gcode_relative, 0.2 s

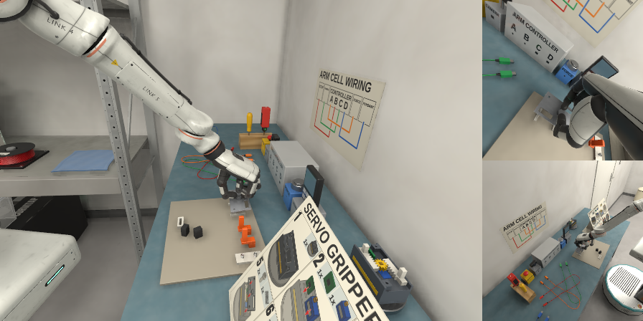R 532 453 64, 0 0 -100, 97 26 0, 2, tips 25 48 154, 26 81 156, 9 63 90, -14 59 81, -31 59 73. Base. Camera 581 -190 518, -7 90 -44, 100 9 4

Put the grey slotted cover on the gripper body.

G91 G1 X19.5 Y-20.0 Z33.8 A-0.1 B0.1 C-0.3 S0.0
M100 (thumb) -0.7 1.1 0.0
M100 (ring) -0.6 1.7 -1.1
